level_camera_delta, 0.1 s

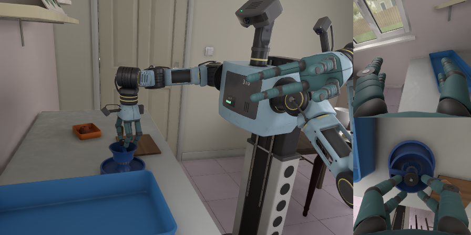R -144 369 834, 0 100 0, -54 0 84, 36, tips 19 -27 131, 19 26 131, -19 19 129, -19 -19 129. L 177 71 417, -87 22 -43, -37 26 89, 112, tips 19 66 131, 19 -66 131, -19 -66 131, -19 66 131. Base. Camera 495, 2 31 95, 100 -7 0

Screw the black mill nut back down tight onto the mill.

R500500500500497500499t499502500i500500500m500506502r500494502 L500500500 B500500500
